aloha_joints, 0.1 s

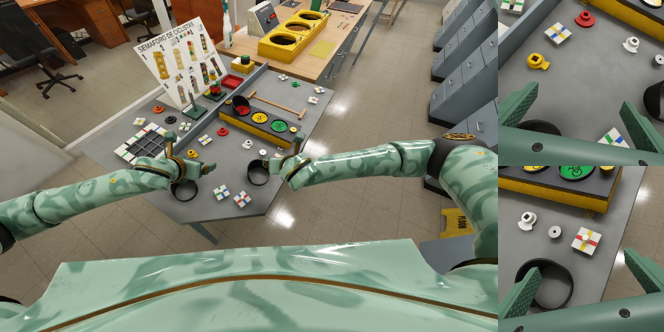R joints 65 39 -101 124 46 -102 -49, 426 -137 99, 65 -2 -76, -5 -100 -1, 107. L joints 42 50 -71 128 39 -80 -96, 430 153 116, 64 -21 -74, -31 -95 1, 106. Torso joints 428. Base. Camera 107 -2 591, 53 -3 -85, -6 -100 0
[0.740, 0.877, -1.246, 2.238, 0.679, -1.394, -1.678, 0.96, 1.142, 0.679, -1.755, 2.169, 0.811, -1.772, -0.856, 0.97, 0.428, 0.000, 0.000, 0.000]

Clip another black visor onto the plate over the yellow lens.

[0.743, 0.871, -1.247, 2.232, 0.682, -1.396, -1.680, 0.96, 1.143, 0.682, -1.756, 2.165, 0.808, -1.762, -0.862, 0.97, 0.428, -0.043, 0.008, 0.092]
